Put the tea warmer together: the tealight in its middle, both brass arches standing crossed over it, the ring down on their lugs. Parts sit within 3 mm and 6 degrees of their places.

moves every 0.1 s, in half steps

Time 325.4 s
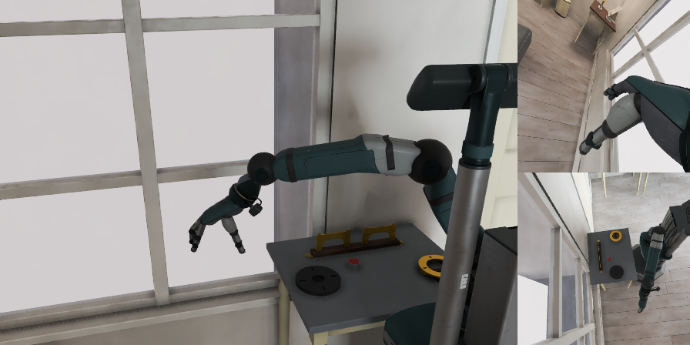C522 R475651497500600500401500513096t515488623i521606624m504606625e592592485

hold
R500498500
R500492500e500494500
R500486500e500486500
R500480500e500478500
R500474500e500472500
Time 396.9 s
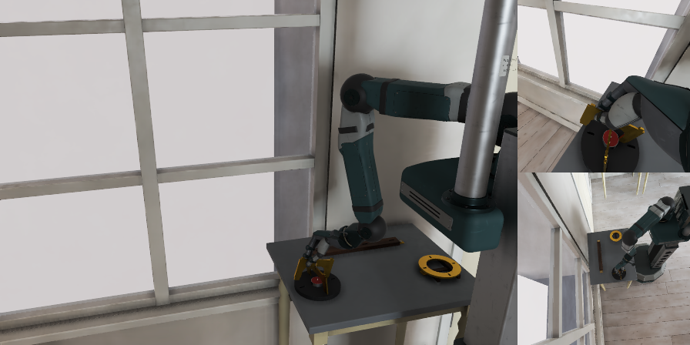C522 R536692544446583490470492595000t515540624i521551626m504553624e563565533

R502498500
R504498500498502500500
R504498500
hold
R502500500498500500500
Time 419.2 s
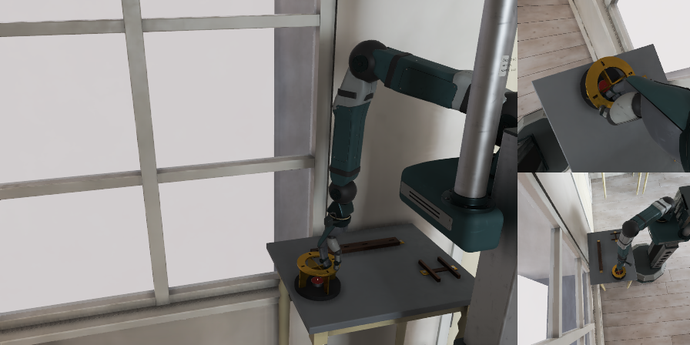C522 R557693536534584458446554564008t516557617i522580626m504579626e567546534

hold
R500500500
hold
hold
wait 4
R500496500502498502500
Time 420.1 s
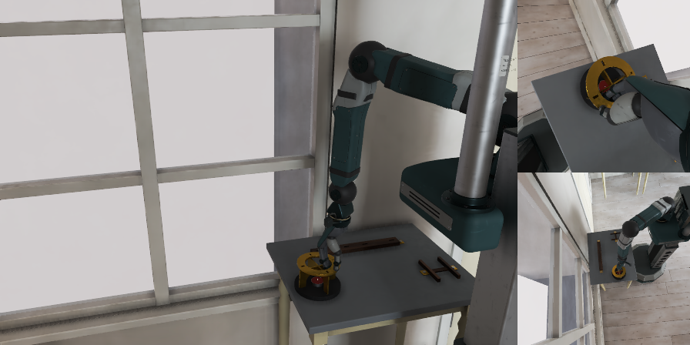C522 R557693536534584458446554564008t516557617i522579626m504579626e567546534

R500492500
hold
hold
hold
hold
hold
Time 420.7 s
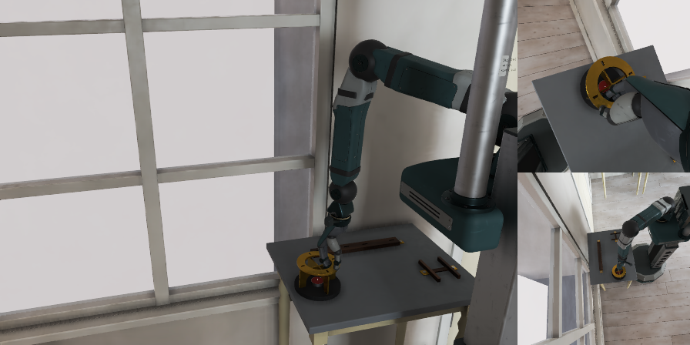C522 R557693536534584458445554564008t516557617i522580626m504579626e567546533

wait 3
R502498502500500500500
R502500502
R500502500
R500504500
hold
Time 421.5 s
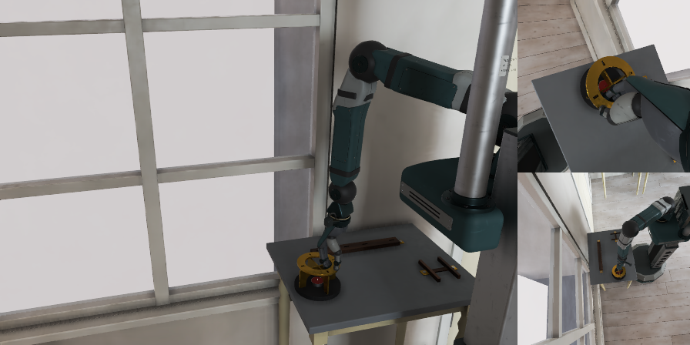C522 R557693536535584458445554563007t515557617i522579626m504579626e567546534

R500500500
hold
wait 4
R500500500
R500502498
hold
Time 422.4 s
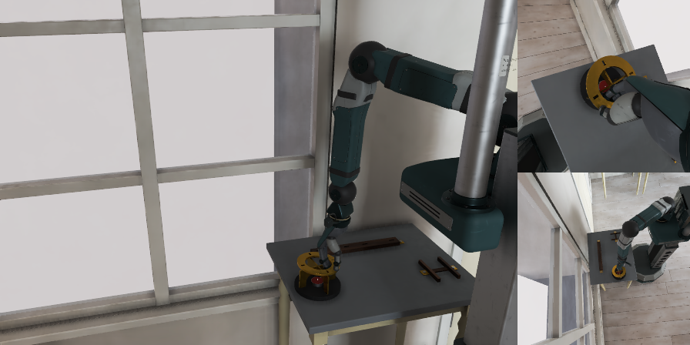C522 R557694536534584458445554564007t515557617i522579626m504579626e567546534

hold
R500502500
hold
hold
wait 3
R500500500
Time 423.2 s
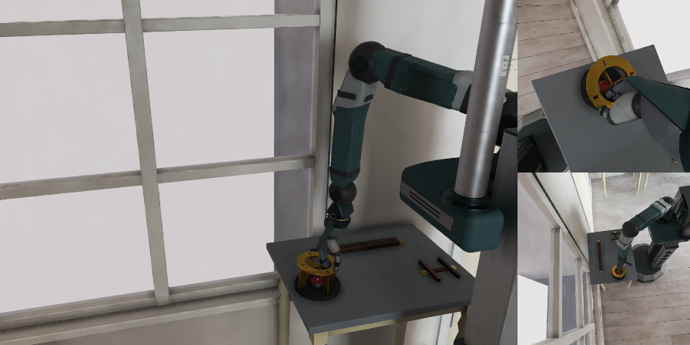C522 R557694536534584458445554564007t515557617i522578626m504579626e567547534

R500498500
R502496500
R502494498
R500494500
hold
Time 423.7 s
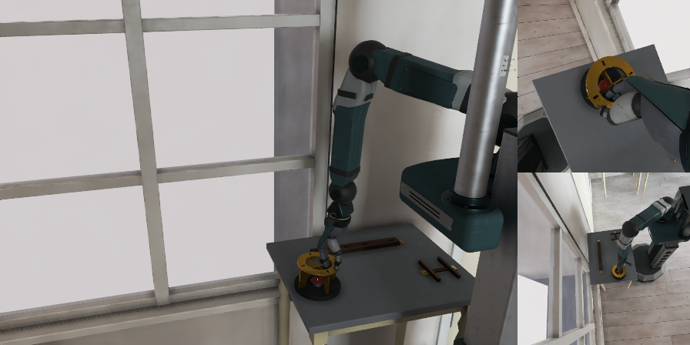C522 R557693536535584458445555563007t515557617i522579626m504579626e567546533

hold
hold
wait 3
R500498500502502502500
hold
R500500500
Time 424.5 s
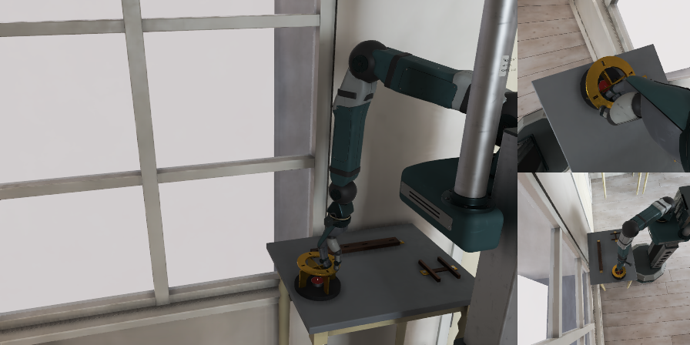C522 R557693536534584458446554564007t515557617i522579626m504579626e567546534

hold
R500502502
hold
R500500500
hold
hold
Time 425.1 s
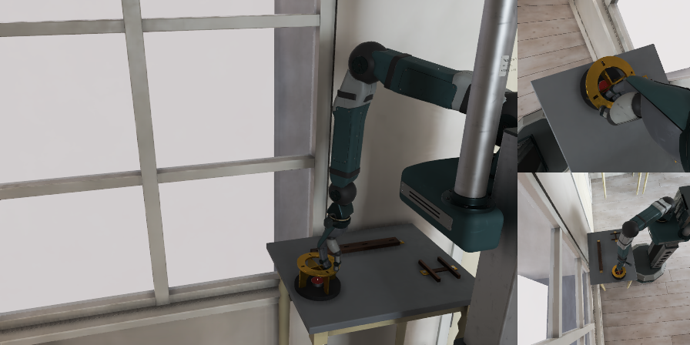C522 R557694536534584458446554564007t515557617i522579626m504579626e567547534

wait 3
R502496500500502500500
R502494500
hold
R500496500502500502500
hold
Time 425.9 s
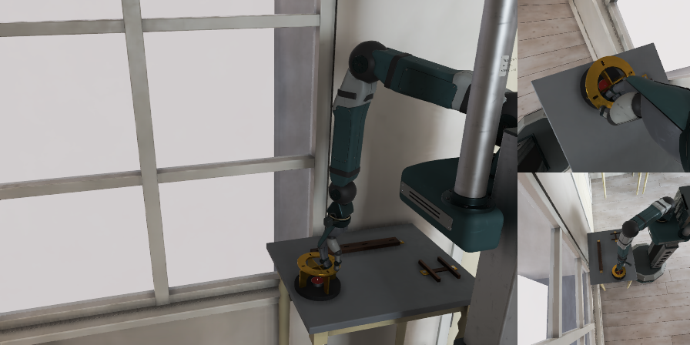C522 R557693536534584457446555564007t515557617i522579626m504579626e567546534

hold
hold
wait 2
R500500500
hold
R500500500
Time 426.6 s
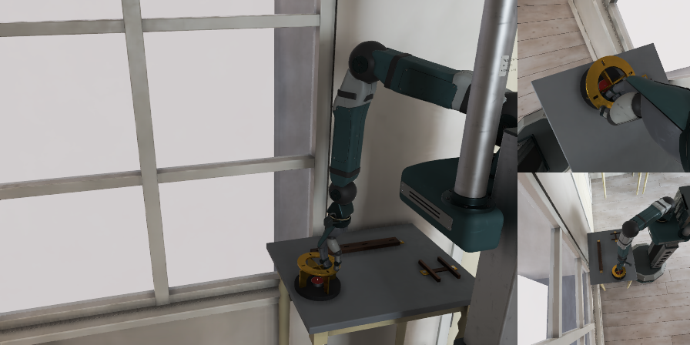C522 R557693536534584457446555564007t515557617i522579626m504579626e567546534

R500502500
hold
R500502500
hold
hold
hold
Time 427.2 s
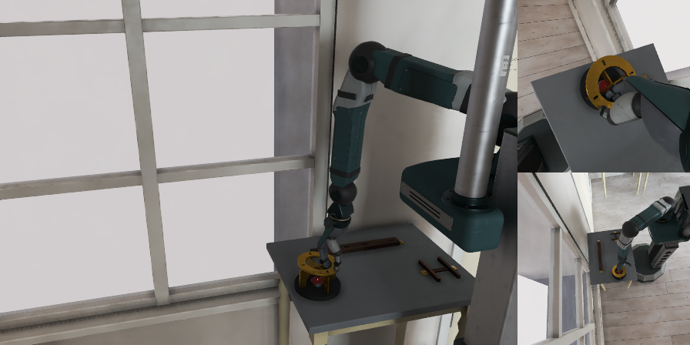C522 R557694536533584458446554565007t515556617i522578626m504579626e567547534

hold
hold
R500498500
R500496500
R500496500
R498494500
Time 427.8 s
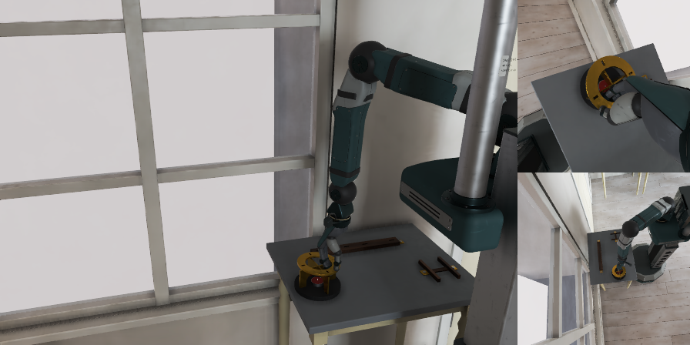C522 R557693536534584457446554564007t515556617i522578626m504579626e567546534

hold
hold
hold
hold
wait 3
R500500500
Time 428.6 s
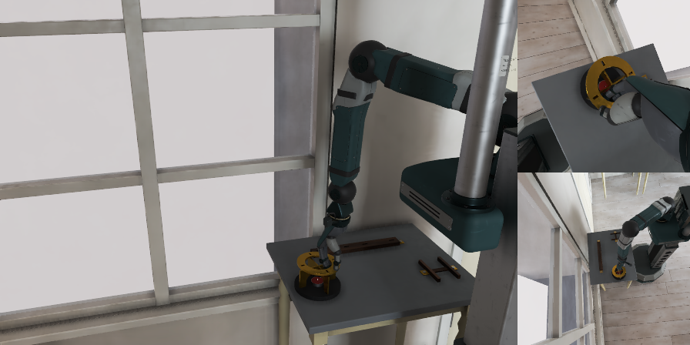C522 R557693536534584457446555564007t515557617i522579626m504579626e567546533

hold
R500500502
R500500502
hold
hold
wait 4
